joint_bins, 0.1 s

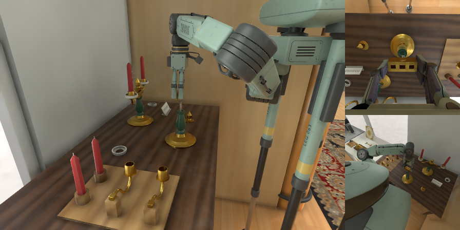R joints -62 111 61 128 -125 -98 -61, 531 -58 219, 0 0 -100, 23 97 0, 63. Torso joints 612. Base. Camera 567 716 440, -1 -92 -38, -100 1 0

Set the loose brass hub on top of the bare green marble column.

127 127 128 130 128 128 127 114 128 128 128 128
